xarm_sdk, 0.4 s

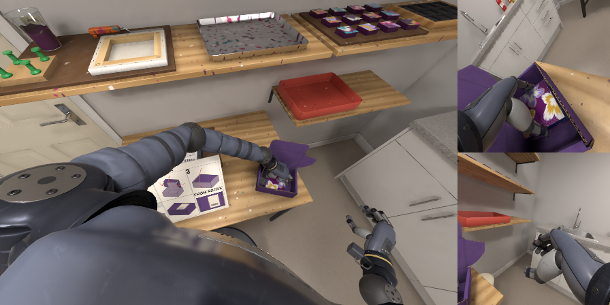R 369 -340 240, 68 18 -71, 67 -55 50, 37, tips 15 21 124, 21 73 126, 4 73 125, -12 74 122, -27 75 110. L 482 -87 52, 5 0 -100, -14 99 0, 94, tips 15 7 124, 24 -102 125, 6 -101 126, -10 -43 56, -22 -41 51. Base. Head 22 58. Camera 114 25 795, 49 20 -85, 37 -93 0
right.set_servo_cartesian([369.3, -340.4, 240.3, 144.8, -30.0, 69.7])
right.set_gripper_position(331)
right.move_thumb(14.8, 20.5, 124.0)
right.move_index(21.1, 72.9, 125.6)
right.move_middle(3.7, 72.9, 125.3)
right.move_ring(-12.4, 73.6, 122.1)
right.move_little(-27.1, 75.2, 109.6)
left.set_servo_cartesian([481.9, -87.4, 51.8, -179.8, 2.9, -171.8])
left.set_gripper_position(831)
left.move_thumb(14.8, 7.3, 123.9)
left.move_index(23.6, -101.9, 125.5)
left.move_middle(6.1, -101.3, 125.5)
left.move_ring(-10.2, -42.5, 55.9)
left.move_little(-21.9, -41.4, 50.8)
base.move(0.0, 0.0, 0.0)
head.move(22.0, 58.1)

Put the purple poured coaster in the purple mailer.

right.set_servo_cartesian([369.0, -340.2, 240.4, 144.8, -30.0, 69.7])
right.set_gripper_position(328)
right.move_thumb(14.7, 20.3, 124.0)
right.move_little(-27.1, 75.4, 109.6)
left.set_servo_cartesian([482.5, -87.3, 36.7, -179.7, 3.1, -171.8])
left.set_gripper_position(699)
left.move_thumb(14.8, -10.7, 126.9)
left.move_index(23.4, -96.8, 126.5)
left.move_middle(5.7, -94.9, 126.2)
left.move_ring(-10.4, -42.8, 55.8)
left.move_little(-21.4, -41.0, 51.2)
